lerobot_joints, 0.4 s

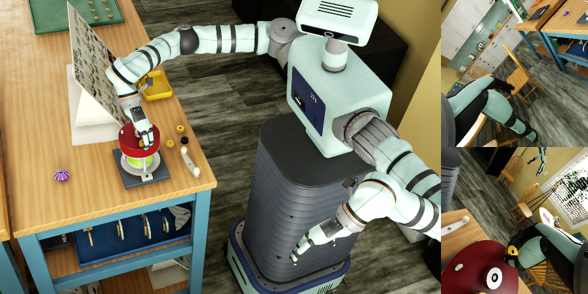R joints 88 41 -57 64 141 -95 -28, 585 -75 156, 0 0 -100, -11 99 0, 16, tips 14 27 103, 20 55 104, 5 56 105. L joints -27 83 66 123 122 -100 53, 356 448 248, 0 0 -100, -100 0 0, 81, tips 13 10 103, 18 -89 104, 3 -90 105. Torso joints 212. Base. Camera 841 877 1188, -32 -61 -73, -92 39 8
{"right_j1.pos": 88.2, "right_j2.pos": 41.1, "right_j3.pos": -56.8, "right_j4.pos": 63.8, "right_j5.pos": 140.7, "right_j6.pos": -95.2, "right_j7.pos": -28.4, "right_grip.pos": 20, "right_thumb_x.pos": 14.1, "right_thumb_y.pos": 26.8, "right_thumb_z.pos": 103.4, "right_index_x.pos": 19.9, "right_index_y.pos": 54.9, "right_index_z.pos": 104.4, "right_middle_x.pos": 4.6, "right_middle_y.pos": 55.9, "right_middle_z.pos": 104.6, "left_j1.pos": -27.0, "left_j2.pos": 83.4, "left_j3.pos": 65.8, "left_j4.pos": 122.8, "left_j5.pos": 121.6, "left_j6.pos": -99.6, "left_j7.pos": 52.9, "left_grip.pos": 100, "left_thumb_x.pos": 12.7, "left_thumb_y.pos": 10.3, "left_thumb_z.pos": 103.3, "left_index_x.pos": 17.8, "left_index_y.pos": -89.0, "left_index_z.pos": 104.3, "left_middle_x.pos": 3.4, "left_middle_y.pos": -89.5, "left_middle_z.pos": 105.3, "t1.pos": 212.4, "forward.pos": 0.0, "left.pos": 0.0, "turn_left.pos": 0.0}

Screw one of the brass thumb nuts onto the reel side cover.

{"right_j1.pos": 89.8, "right_j2.pos": 52.5, "right_j3.pos": -66.2, "right_j4.pos": 88.2, "right_j5.pos": 109.8, "right_j6.pos": -67.8, "right_j7.pos": 19.5, "right_grip.pos": 2, "right_thumb_x.pos": 13.4, "right_thumb_y.pos": 43.3, "right_thumb_z.pos": 97.6, "right_index_x.pos": 18.8, "right_index_y.pos": 48.9, "right_index_z.pos": 102.7, "right_middle_x.pos": 4.5, "right_middle_y.pos": 46.8, "right_middle_z.pos": 101.6, "left_j1.pos": -26.9, "left_j2.pos": 83.5, "left_j3.pos": 65.6, "left_j4.pos": 122.8, "left_j5.pos": 121.5, "left_j6.pos": -99.5, "left_j7.pos": 52.8, "left_grip.pos": 100, "left_thumb_x.pos": 12.7, "left_thumb_y.pos": 10.3, "left_thumb_z.pos": 103.3, "left_index_x.pos": 17.8, "left_index_y.pos": -89.0, "left_index_z.pos": 104.3, "left_middle_x.pos": 3.4, "left_middle_y.pos": -89.5, "left_middle_z.pos": 105.3, "t1.pos": 212.4, "forward.pos": 0.0, "left.pos": 0.0, "turn_left.pos": 0.0}
